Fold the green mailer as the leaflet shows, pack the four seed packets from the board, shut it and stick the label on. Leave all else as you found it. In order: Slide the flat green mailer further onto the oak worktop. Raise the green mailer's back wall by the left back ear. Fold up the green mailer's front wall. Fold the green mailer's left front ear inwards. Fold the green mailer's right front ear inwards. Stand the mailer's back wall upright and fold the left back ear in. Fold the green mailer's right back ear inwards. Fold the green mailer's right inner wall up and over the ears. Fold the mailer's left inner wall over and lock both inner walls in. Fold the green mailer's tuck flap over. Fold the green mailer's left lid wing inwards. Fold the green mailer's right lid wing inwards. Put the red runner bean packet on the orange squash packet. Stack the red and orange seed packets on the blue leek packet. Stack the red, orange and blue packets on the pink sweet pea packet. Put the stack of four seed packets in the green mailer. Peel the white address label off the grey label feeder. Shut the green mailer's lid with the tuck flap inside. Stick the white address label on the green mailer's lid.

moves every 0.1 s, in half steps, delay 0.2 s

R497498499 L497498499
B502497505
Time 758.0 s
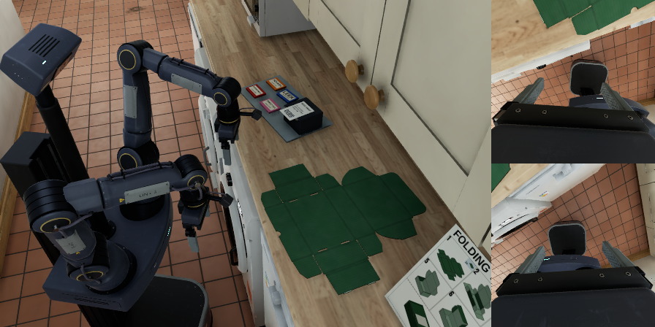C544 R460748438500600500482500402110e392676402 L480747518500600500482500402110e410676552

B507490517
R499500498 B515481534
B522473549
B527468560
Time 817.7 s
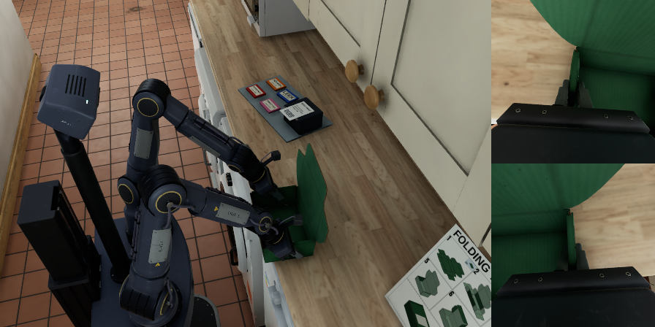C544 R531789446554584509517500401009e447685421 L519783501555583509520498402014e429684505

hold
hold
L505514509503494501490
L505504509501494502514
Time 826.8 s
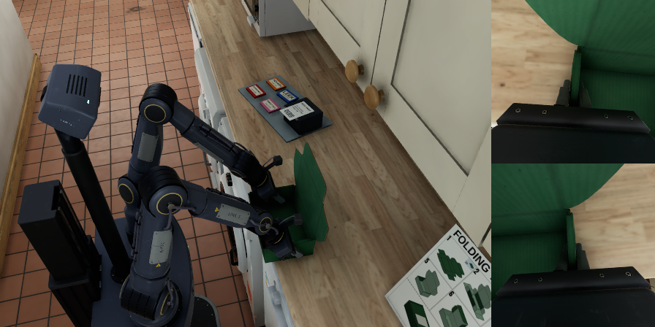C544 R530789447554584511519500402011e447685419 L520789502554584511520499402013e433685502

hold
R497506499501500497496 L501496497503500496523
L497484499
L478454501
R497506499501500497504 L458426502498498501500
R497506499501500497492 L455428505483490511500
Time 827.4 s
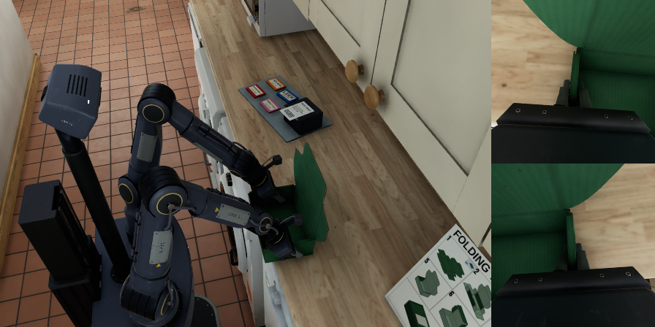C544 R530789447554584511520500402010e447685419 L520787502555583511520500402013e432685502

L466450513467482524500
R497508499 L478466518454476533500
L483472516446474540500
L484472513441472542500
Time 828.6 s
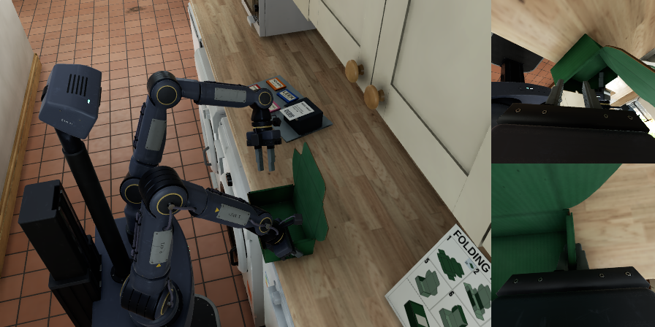C544 R530789447554584511520500402009e447685419 L507761511504576435579458456036e433689526

L552430500441472542500
L571420494443472542500
L581416491441470542500
L586412491441470542500
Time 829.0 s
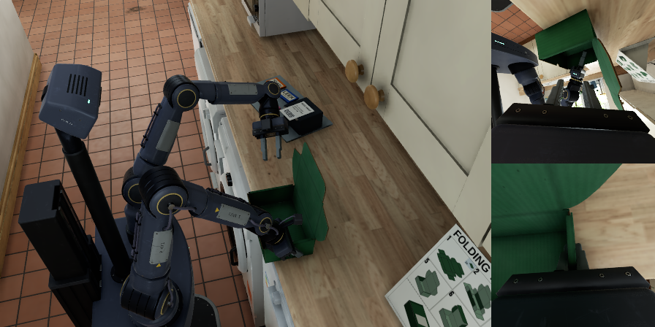C544 R530789447554584511520500402009e447684419 L514749512502544410596473489036e444697533

L580418489444472539500
L563438474457478530500
L544464454474486518500
L528482433487494509500
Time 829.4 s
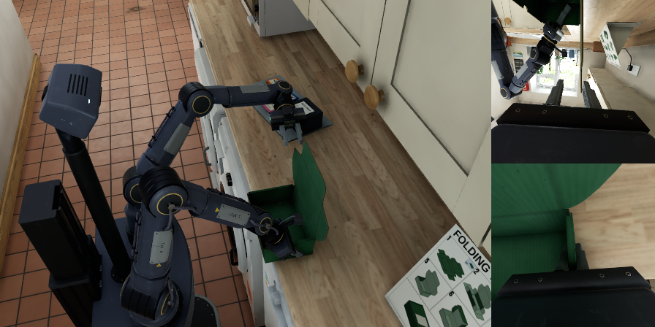C544 R530789447554584511520500402009e447684419 L531732511514507401599501514036e453707537

L517494430496498505472
L507498453500498500500
hold
hold
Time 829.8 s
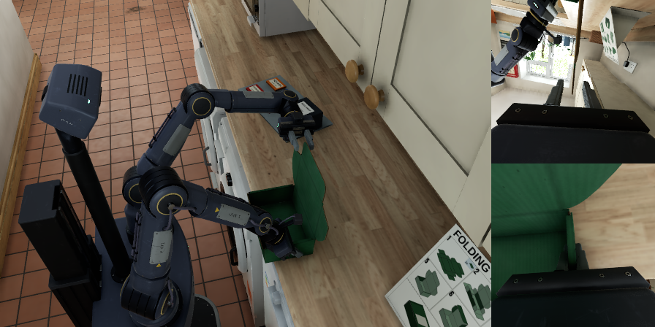C544 R530789447554584511520500402009e447684419 L537729498517500401598509517036e455707534

L499500498
hold
L496500497502500495500
L485500497507500462500
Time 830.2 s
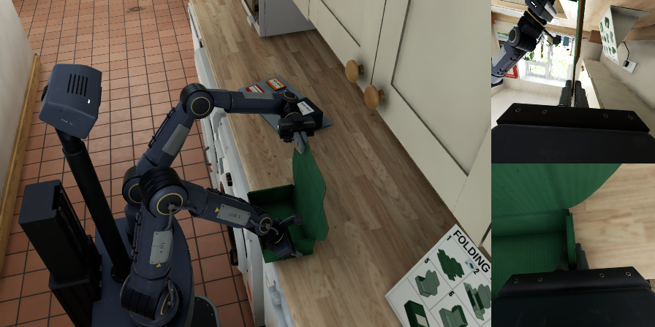C544 R530789447554584511520500402009e447684419 L537729498518500402598509518005e455706533

L475502495512500428500e483486498
L469506494516500410500
L469512494517500407500
L473518496517500407500
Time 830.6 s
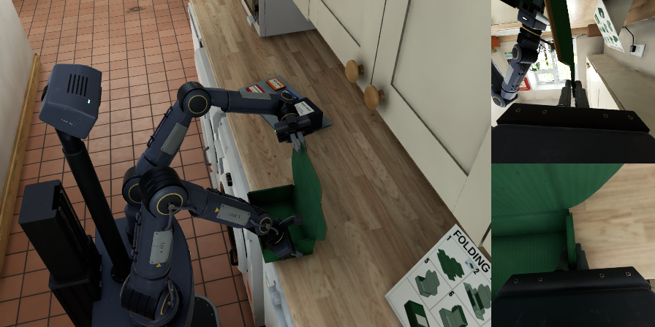C544 R530789447554584511520500402009e447684419 L534729497518499402595474518007e453704533

L478526496518500407497
L483534498520500406500
L486536499518500407500
L490536498518502407500e506508506
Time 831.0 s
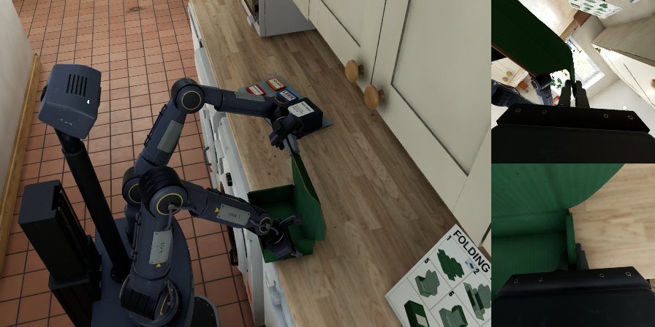C544 R530789447554584511520500402009e448685419 L529732496519499402557419512007e448702535

L493532499518500405504e507508505
L498532501518500407500
L505530502518500405500
L511528503517500403500
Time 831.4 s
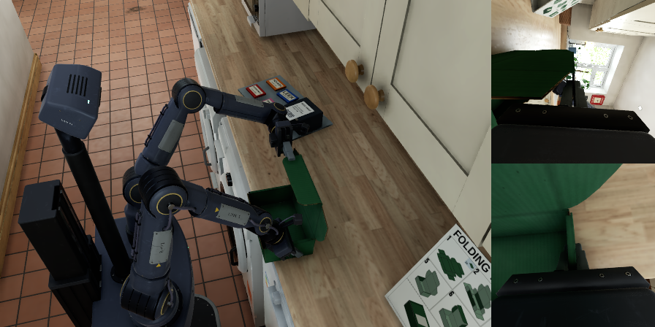C544 R530789447554584511520500402009e447685419 L527739496518499402494400500003e448703536

L515528503518500405500
L518526504518500407500
L520522503517500412500
L514512501510500443500e516516501
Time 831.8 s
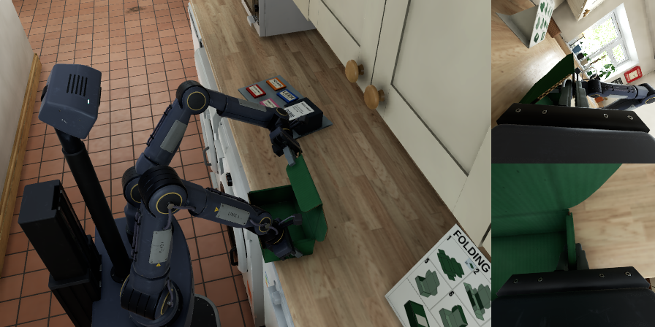C544 R530789447554584511519500402009e447685419 L529744496518500402433427488006e451706539

L506506499
hold
hold
hold
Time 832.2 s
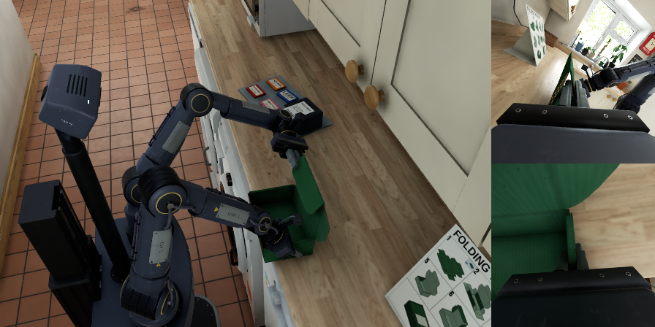C544 R530789447554583511519500402009e447685419 L532746497518499402413454484006e454709540

hold
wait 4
L489496497495500534500
L479488495488500567500
L475482495484500585500
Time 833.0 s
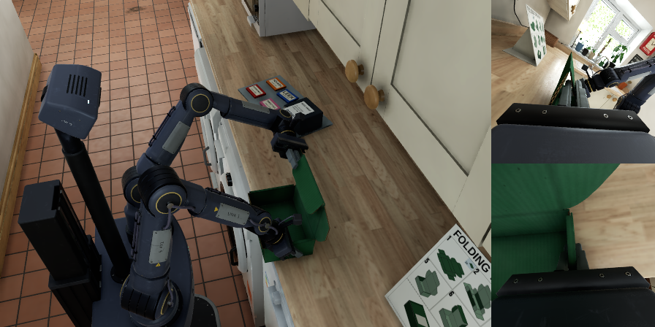C544 R530789447554583510519500402009e447685419 L532746497518499402413453484006e454709540

L479476495484500590500
L484472495485502592500
L489470497484502590500
L495472498483500588500
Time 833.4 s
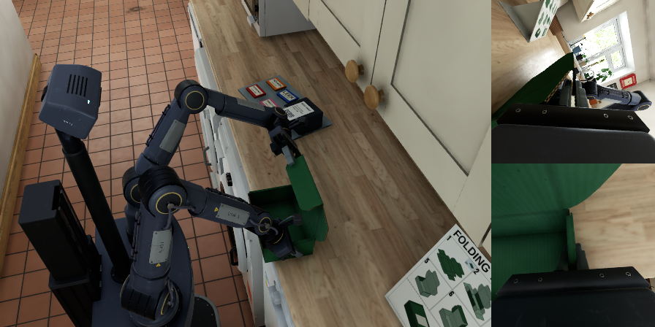C544 R530789447554583511519500402009e447685419 L528742496519500402457410492006e450705539

L497470499484500585516e495486487
L497478508489500560500
L495486521494500535540
L490496555499500514540
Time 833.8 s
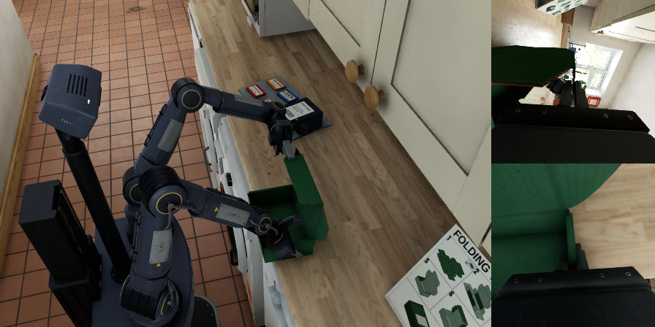C544 R530789447554583511520500402009e447685419 L527736496518500402516401503005e448702536

L486500580501498506540
L499508575512488519528
L517516554521478536500
L529522537530470548500
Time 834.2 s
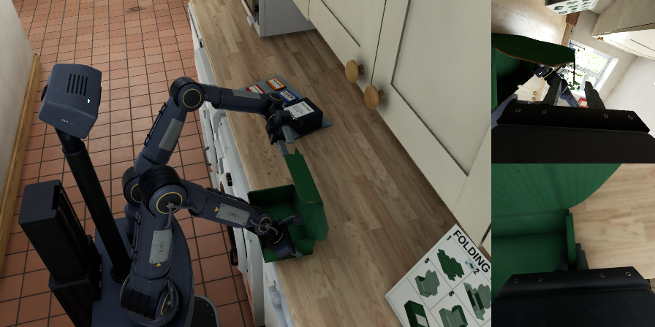C544 R530789447554583511520500402009e447684419 L525736509520502402528404504045e447703539

L531526533533468555500
L531526533536466556500
L529526534536466556500
L528524535534464556500
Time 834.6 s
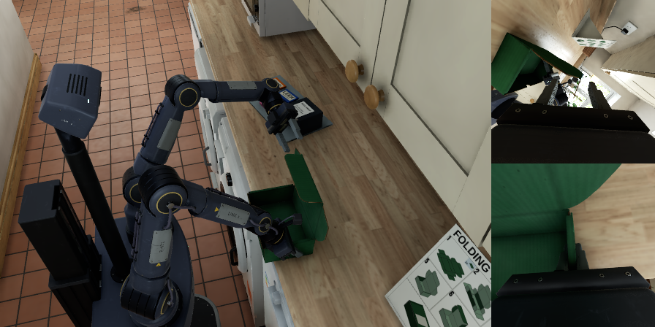C544 R530789447554583511520500402009e447684419 L531741517533532411560420494058e444700536

L528526531533464555500
L528526519533466555500e544510450
L530524505534466556500e557520445
L531522495536466556500e568536448
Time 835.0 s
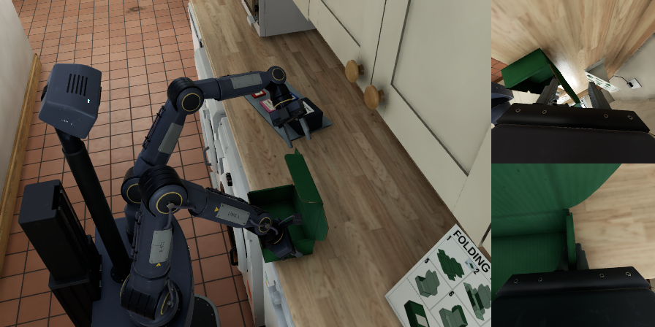C544 R530789447554583511520500402009e447684419 L537747525533566432588452497058e447698530

L528520492533468553500e574552456
L521516471518474543500
L511510451502482529500
L476506454496490514500
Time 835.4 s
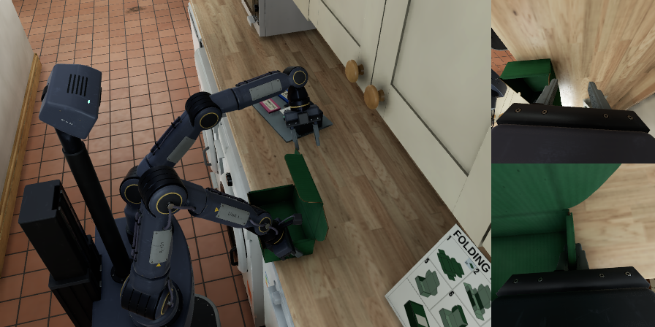C544 R530789447554583511520500402009e447685419 L543751524515589456599489512058e461705519

L441502470
L422498480497500499500
L422500480
L422500473496502500500
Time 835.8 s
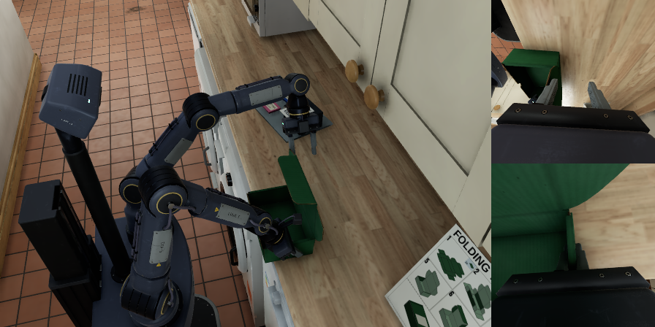C544 R530789447554583512521500402009e447684419 L537753516510589456598498519058e459702514

L432498466491502500500
L459498449483502498500
L488498434475500495500
L519498429469500496500
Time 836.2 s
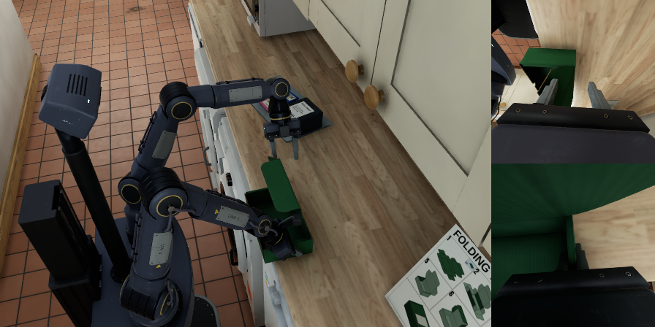C544 R530788448555583515523502403009e448684417 L523753511511587452598498519057e444691513

L539496432469502496500
L536498440473502496500
L523498454480500497483
L510498472487500498500
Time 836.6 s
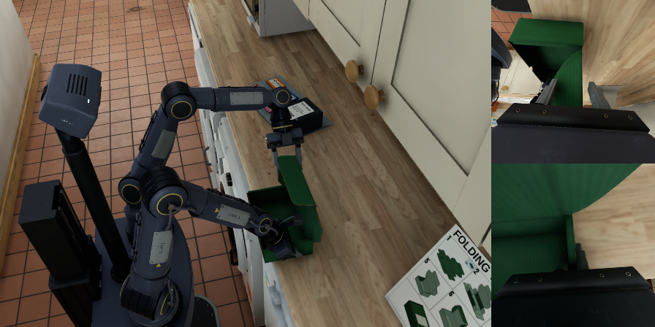C544 R530789447554583512520501402009e448684418 L527753497513575435598498518058e445692514

L506498490495500498466
L504498500
L504500500500498500490
L504500500500498500475
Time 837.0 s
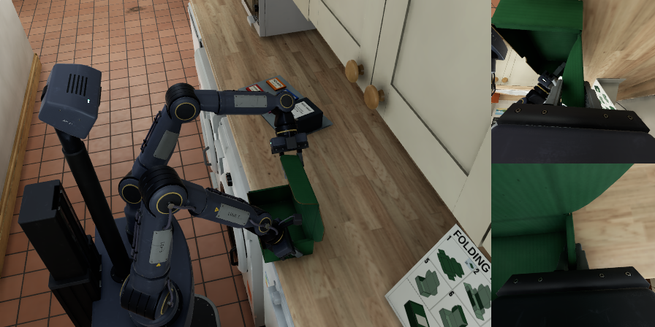C544 R530789447554583511520500402009e447684419 L530753492514569429598498518030e448693514

L504498500
hold
hold
L499500498
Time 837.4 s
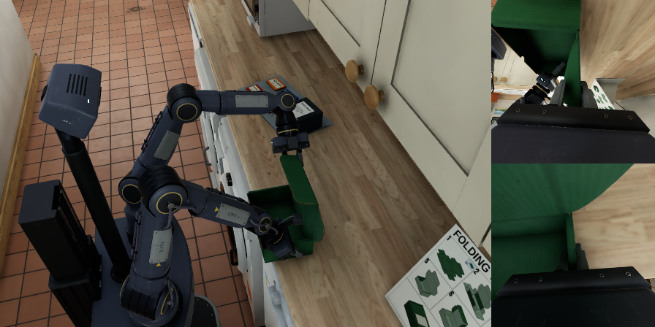C544 R530789447554583511520500402009e447684419 L531753493514569429598499518021e448694514

hold
hold
R499506498501500497527
hold
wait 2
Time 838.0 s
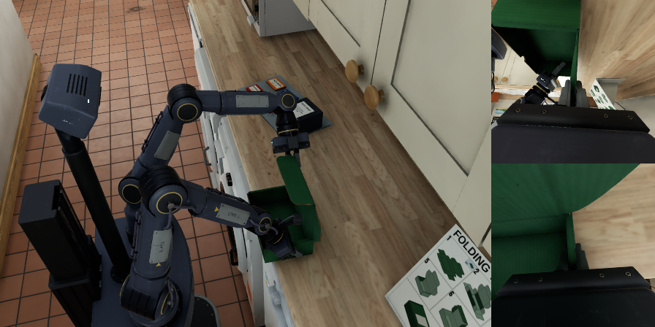C544 R530789447554583511520500402009e447684419 L531753493514569429598499518007e449694514

hold
hold
R485490492499500498522
R462456484
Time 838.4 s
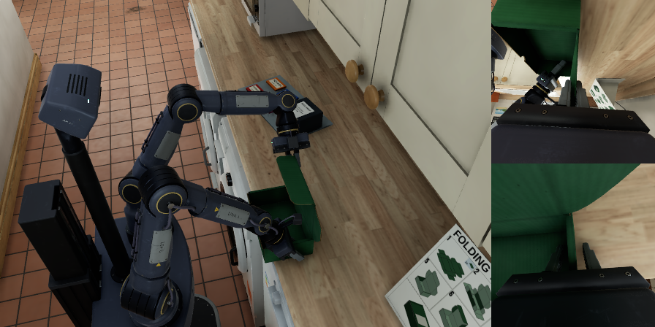C544 R530789447554583511520500402036e447684419 L531753493514569429598499518007e449694514

R450432474503506501500
R453428471508516507500
R476446467514532518500
R497464465520548530500
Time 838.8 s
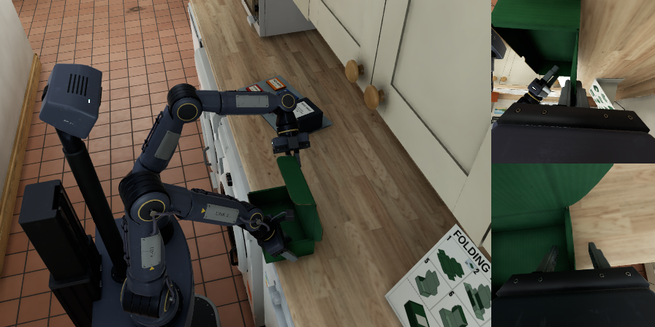C544 R523779444554584511517502402058e439681412 L531753493514569429598499519007e449694514

R510474463526560536500
R511476465527562538500
R510474468527562538500
R510474468527560538500
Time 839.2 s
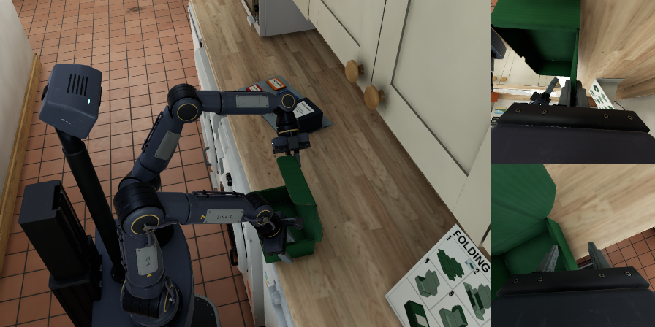C544 R523772437538592508480516403058e437680403 L531753493514569429598499518007e449694514

R515474469527560538500
R520472474527560538500
R535464484527560538500e559520534
R555456498526560536500
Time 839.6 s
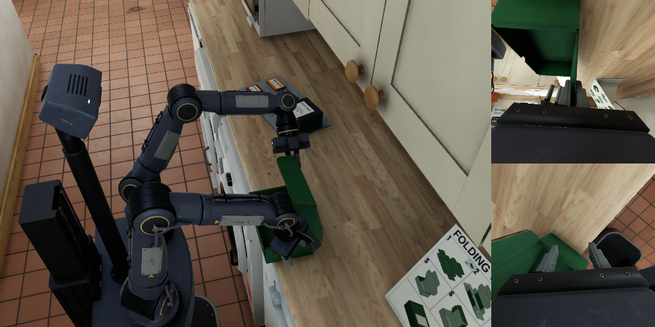C544 R526767430516598514436521426058e444682404 L531753493514569429598499519007e448694514

R572450507526562536500
R576450512526560536500
R582458513522548529500
R592476515513526516500
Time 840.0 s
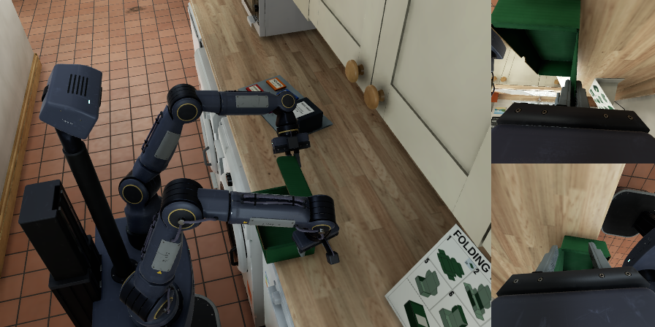C544 R539757430499596529407510465058e459687411 L531753493514569429598499519007e448694514

R581492529510510506500
R556500554517502502500
R506500554519500501500
R451500528514500501500
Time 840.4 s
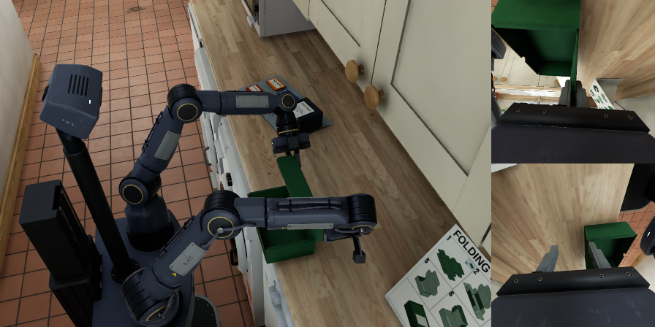C544 R556753435494592539402501482058e479701414 L531753493514569429598499519007e448694514

R414498509509500500500
R404498510512500501500e420438486
R419500536520498503500e442460485
R446500569532498506500e474482489
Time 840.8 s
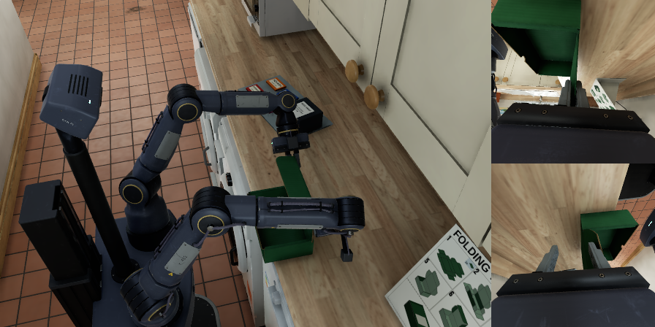C544 R546753441493587548402502482057e474696413 L530753493513569429599499517007e448694514

R470500579536498508500
R483498575531498508500
R493498551521500505483
R501498522
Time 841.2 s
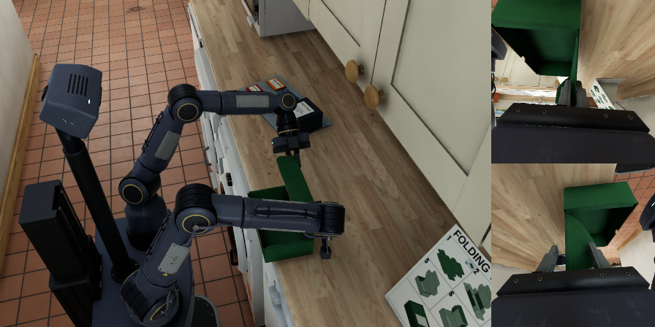C544 R536753454489574566402502481058e466690410 L531753493514569429598499518007e449694514

R503498505504500500466
R503498501
R504498500500500500460
R504498500500500500490
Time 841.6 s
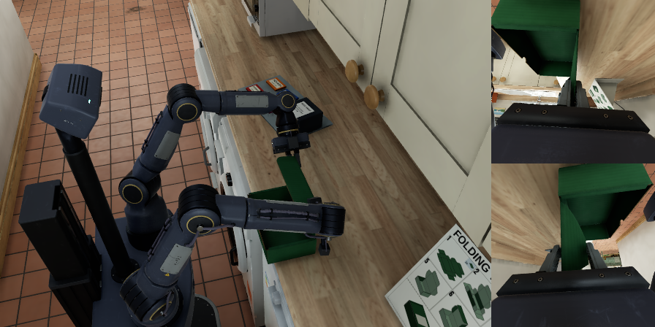C544 R536753459487569571402501481043e467691410 L531753493515569430598499519007e448694514

R503500501500502500490
R498500501500502500495
R496500502499500498495
R498498501499500498493
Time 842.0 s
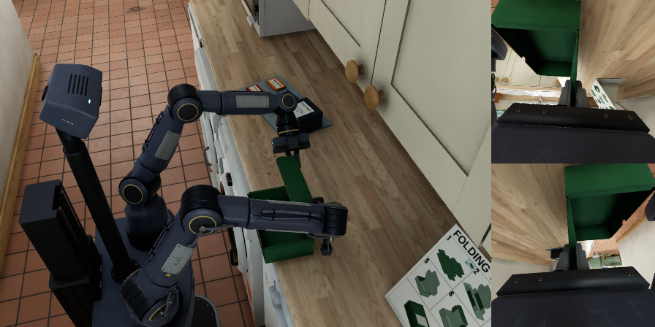C544 R537753459488569571402501482010e469692411 L531753493513570429598499517007e449694514

hold
hold
hold
hold
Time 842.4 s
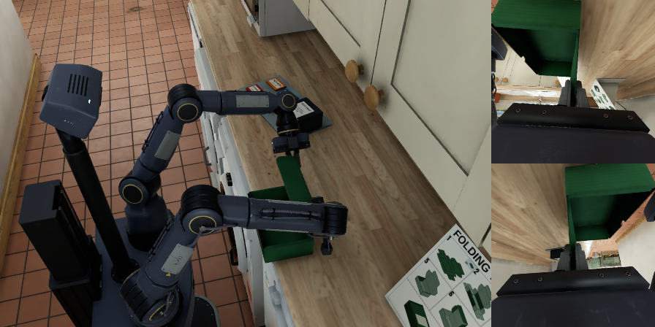C544 R537753459487570571402501481008e469692411 L531753493514569429598498517007e449694514

hold
R514500504 L514498501
R529500507 L531498506
R539502509500502500500 L540500508500498500500e539528493
R539500509 L540500506
R536498508 L538498507
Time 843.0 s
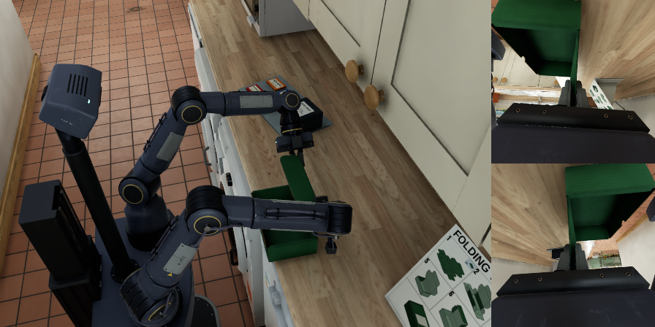C544 R541753460487570571402501481008e471694412 L535753494513570429598499517007e451696514

R533498507 L533498507
R521500505 L521498505
hold
L499498498
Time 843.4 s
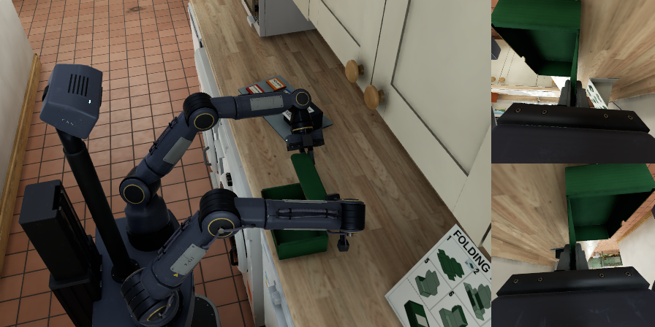C544 R549753462487570571402501481008e478699414 L542753495513569429598499517007e459702514

hold
R498498501500502500514 L499498498500498500515
hold
hold
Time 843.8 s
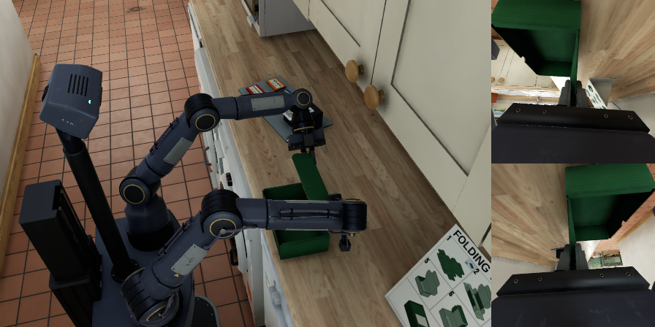C544 R549753462487570571402501481008e479700414 L543753495513570429598498517007e460703514

hold
L497498499
hold
R496500497499500498522 L496500502500498500521
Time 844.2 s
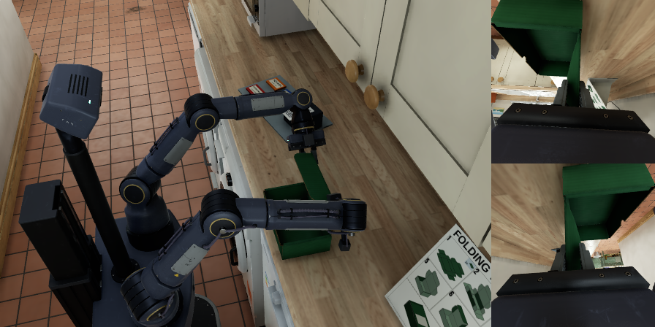C544 R549753462488570571402501481022e479700414 L543753495514570429598499518022e460703514

R492500489496500497500 L489500508504498500500
R486498478493500499500 L479498516509500500500
R483496468487502498500 L472496524513500502500
R486500456482502496500 L472498537518500504500
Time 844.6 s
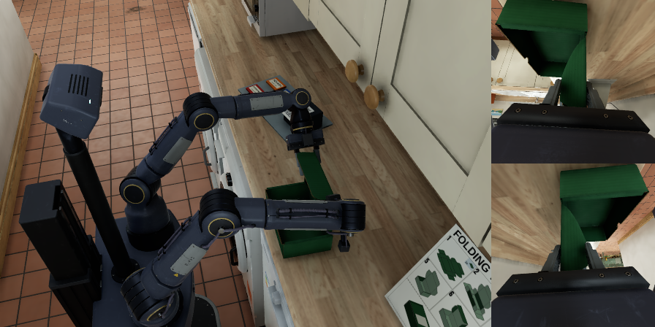C544 R549753460488571569402502481044e478700414 L542753497514571431598498519044e459702514

R505498432472500494500e497498506 L480500565530500505500
R515500413462500493522 L482500586537500505522
R481504422469502492500 L455502569530498502500
R433508445481502490500 L420508529523496497500
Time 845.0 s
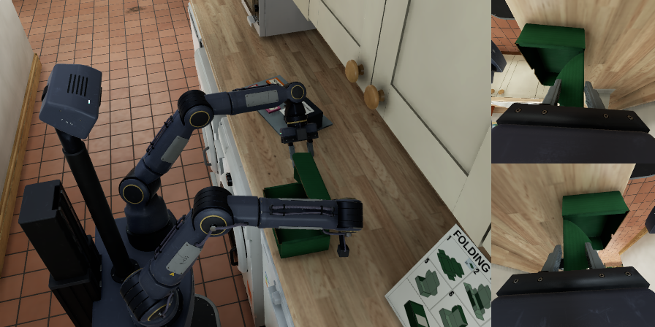C544 R548753449491581557402502482044e475697414 L537753507512582444598498518043e456699514

R405522474476506476500e381432468 L404522490533494485500
R408538497462508463500e367438455 L412538467547492477500
R411550511453510455500e371452444 L419550459558490474500e362446471
R416550517454510452500e391468449 L425550456559490471500e375464491
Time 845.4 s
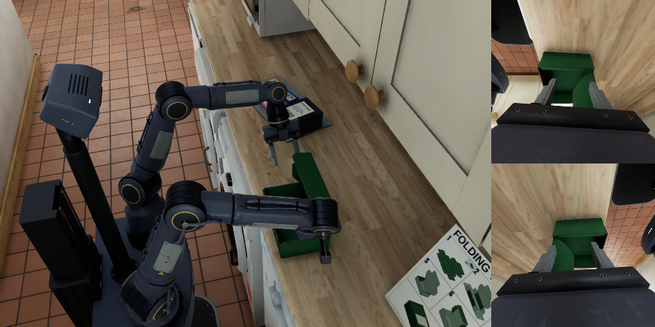C544 R536757439504591541402511484066e461688410 L522757511519591464597488520065e441689511

R438554533469506462500e438486494 L453556450544494477500e433484485
R464562548480502475500e475496543 L482562444527496486500
R487548536490502489500 L500548462512498493500
R496518514496502497500 L501518484
